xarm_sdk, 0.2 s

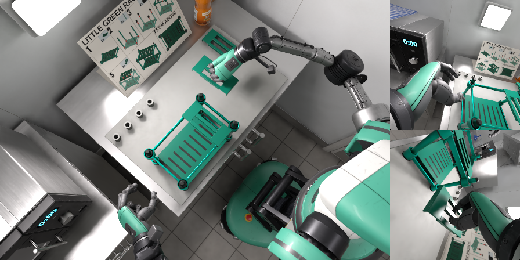R 620 -122 165, 49 0 -87, 0 100 0, 1, tips 15 36 124, 17 58 125, 7 45 63, -10 42 56, -22 41 51. L 510 350 291, 30 -68 -67, -91 -41 0, 42, tips 15 -18 124, 24 -75 125, 7 -76 125, -10 -40 66, -21 -39 60. Base. Camera 382 273 1069, 17 -20 -97, -76 -65 0
right.set_servo_cartesian([620.1, -121.7, 164.8, -179.8, 29.3, 179.9])
right.set_gripper_position(5)
right.move_thumb(15.4, 35.5, 124.1)
right.move_index(16.7, 57.6, 125.2)
right.move_middle(6.7, 44.5, 62.9)
right.move_ring(-9.9, 41.5, 56.4)
right.move_little(-21.6, 41.0, 51.0)
left.set_servo_cartesian([510.5, 350.0, 290.6, -179.9, -48.1, -66.1])
left.set_gripper_position(372)
left.move_thumb(15.3, -18.5, 124.0)
left.move_index(24.2, -75.2, 125.2)
left.move_middle(6.7, -75.6, 125.4)
left.move_ring(-9.9, -40.0, 66.1)
left.move_little(-21.5, -38.7, 59.8)
base.move(0.0, 0.0, 0.0)

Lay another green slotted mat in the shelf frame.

right.set_servo_cartesian([586.6, -96.8, 199.1, -180.0, 29.0, 179.9])
right.set_gripper_position(0)
right.move_thumb(16.8, 45.5, 120.7)
right.move_index(17.7, 47.5, 121.8)
right.move_middle(6.7, 44.5, 62.8)
right.move_ring(-10.0, 42.5, 55.9)
right.move_little(-21.4, 41.5, 51.0)
left.set_servo_cartesian([510.3, 350.1, 290.0, -179.9, -48.0, -66.0])
left.set_gripper_position(373)
left.move_thumb(15.4, -18.2, 124.0)
left.move_index(24.2, -75.3, 125.1)
left.move_middle(6.7, -75.7, 125.3)
left.move_ring(-9.9, -39.9, 65.7)
left.move_little(-21.3, -38.6, 59.8)
base.move(-0.1, -0.1, 0.0)
